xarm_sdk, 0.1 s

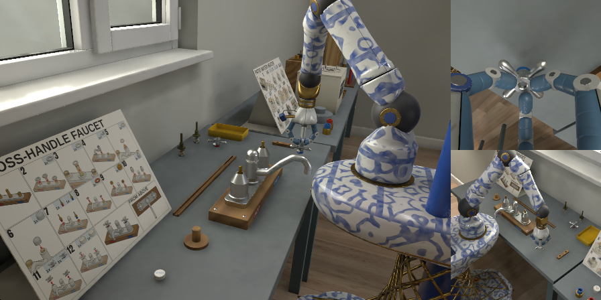R 327 -287 56, 1 -1 -100, 22 -98 1, 18, tips 0 -21 132, 13 7 132, -13 7 132. Base. Camera 127 1008 556, 33 -86 -38, -93 -37 5
arm.set_servo_cartesian([327.4, -287.4, 56.3, 179.6, -0.3, 12.8])
arm.set_gripper_position(105)
arm.move_thumb(0.0, -21.0, 132.0)
arm.move_index(12.7, 7.0, 131.6)
arm.move_middle(-13.0, 7.2, 131.5)
base.move(0.0, 0.0, 0.0)

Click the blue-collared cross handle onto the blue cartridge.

arm.set_servo_cartesian([340.8, -254.1, 88.1, 179.6, -0.3, 25.8])
arm.set_gripper_position(15)
arm.move_thumb(0.0, -13.0, 127.0)
arm.move_index(1.7, 1.0, 123.6)
arm.move_middle(-2.0, 1.2, 123.5)
base.move(0.1, 0.1, 0.0)
